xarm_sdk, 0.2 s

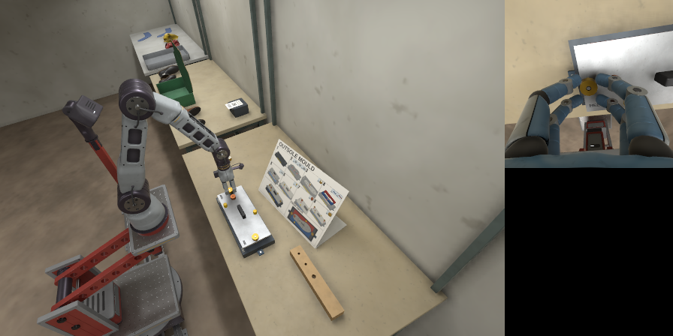R 686 -19 89, -1 0 -100, -10 -100 0, 20, tips 18 -18 146, 18 18 146, -18 18 146, -18 -18 146. Base. Camera 539 -878 1035, 22 68 -69, 91 -41 -11
arm.set_servo_cartesian([685.7, -18.9, 89.2, -180.0, 0.4, -5.6])
arm.set_gripper_position(134)
arm.move_thumb(18.2, -18.1, 146.3)
arm.move_index(18.4, 17.7, 146.4)
arm.move_middle(-18.4, 18.3, 146.1)
arm.move_ring(-18.4, -17.7, 146.4)
base.move(0.0, 0.0, 0.0)

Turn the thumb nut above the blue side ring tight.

arm.set_servo_cartesian([685.6, -19.0, 90.9, -180.3, 0.9, 15.7])
arm.move_thumb(18.2, -18.6, 146.8)
arm.move_index(18.4, 18.0, 146.3)
arm.move_middle(-18.4, 19.0, 146.3)
arm.move_ring(-18.4, -18.2, 146.6)
base.move(0.0, 0.1, 0.0)
